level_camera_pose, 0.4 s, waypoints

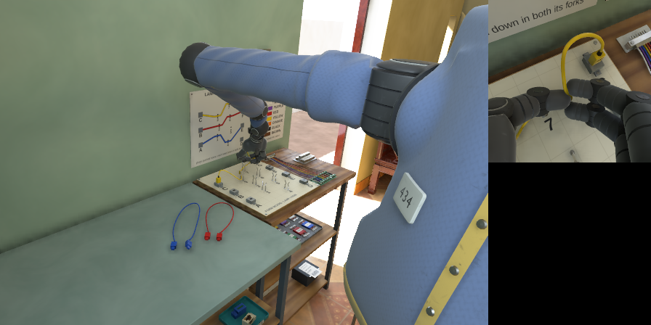R 58 622 1477, -9 81 57, 96 -7 26, 0, tips 0 -10 159, 15 5 161, -15 5 160. Base. Camera 684, 2 40 92, 100 -5 0
R515655619491581557596493526000t500500500i500500500m500500500 B500500500

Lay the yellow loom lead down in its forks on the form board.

R518658620480591536587499549000t500505497i500496498m500496498
